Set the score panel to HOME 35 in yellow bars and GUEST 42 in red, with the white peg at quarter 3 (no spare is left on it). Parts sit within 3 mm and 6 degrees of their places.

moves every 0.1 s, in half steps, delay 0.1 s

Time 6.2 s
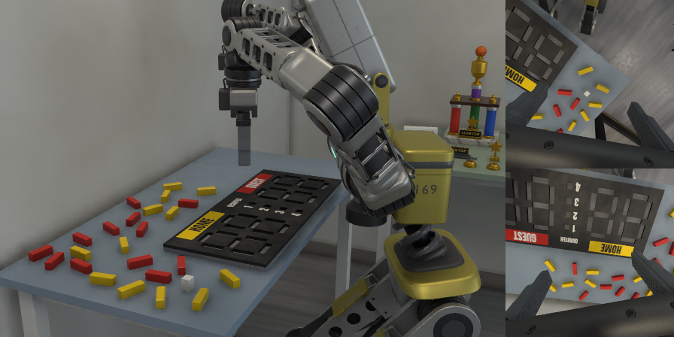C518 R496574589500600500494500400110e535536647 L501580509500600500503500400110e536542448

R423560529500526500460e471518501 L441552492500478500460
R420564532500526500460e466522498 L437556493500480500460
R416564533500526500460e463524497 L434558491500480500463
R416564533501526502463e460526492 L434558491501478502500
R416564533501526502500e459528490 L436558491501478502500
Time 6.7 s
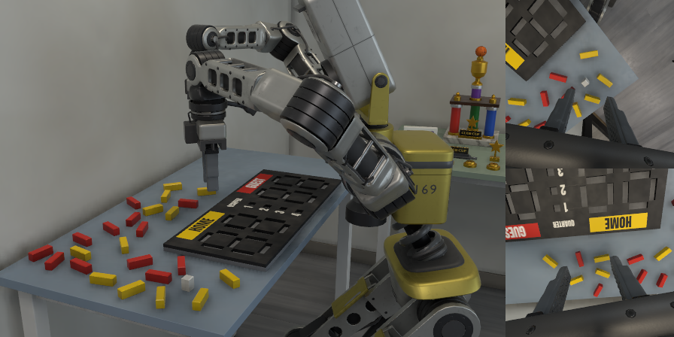C518 R475590597501600500470500405041e526541647 L484594507501600500522500403033e528546450

R416564533501526502500 L436558491500480500500
R416564533501526502500e450546489 L436558491500480500500e466516519
R418564532500526500500e450550487 L436558491501480502500e467516521
R418564532500526500500 L434558491499480503500
R415562531501526502500 L436558491500480500500
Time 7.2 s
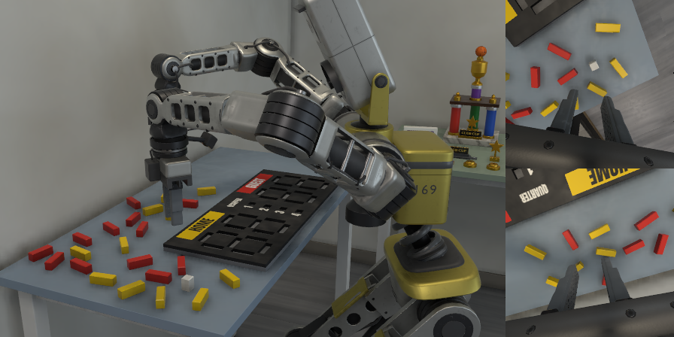C518 R454607605500600500450500414033e513552643 L468609504500600500540500408033e518551454

R415564531501526502500 L438560490500478500500
R419564530499526503500 L441560492501478502500
R431564526499526503500e456568460 L448558495501480502500e464542513
R443560520500524500500 L461554496500480500500
R464548512500520500500 L476542497500484500500
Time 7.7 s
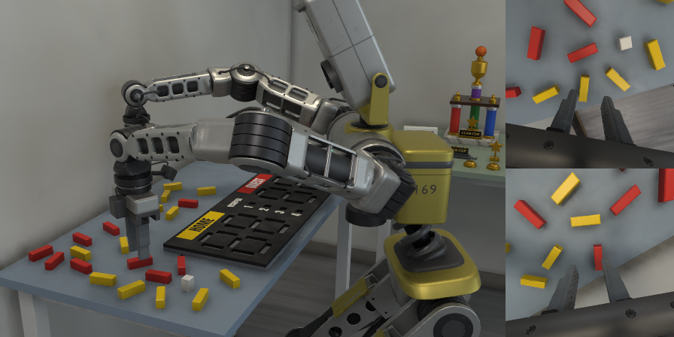C518 R430626615500600500428500431033e500568633 L450627502500600500559500419033e508560460

R481534506501516502500 L487528498500488500500
R492516502 L496514499
L500506500501498502500
L502500499
hold
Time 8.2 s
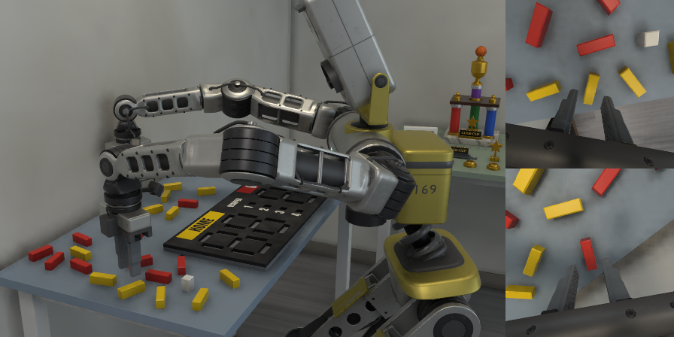C518 R425634616500600500420500440033e496576628 L446634501500600500566500425033e505564462

R500500500
hold
R500510500500502500500 L499510498
R502528499 L499528496497500499500
R504540499 L499540496
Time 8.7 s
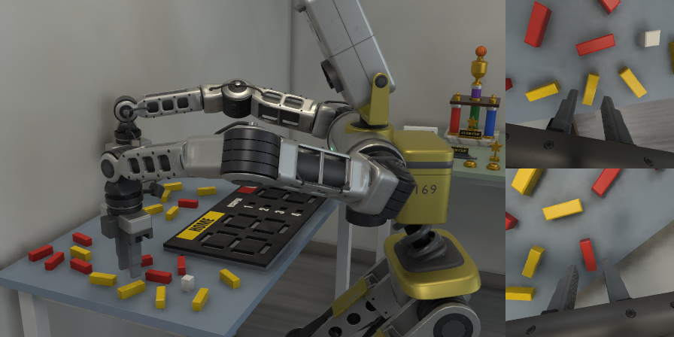C518 R425636616500600500420500440033e496576628 L446636501500600500566500425033e505565461

R502538499498500501500 L499538498
R502530499 L500528500
R499520498 L500520500
R500510500 L500512500
R500504500
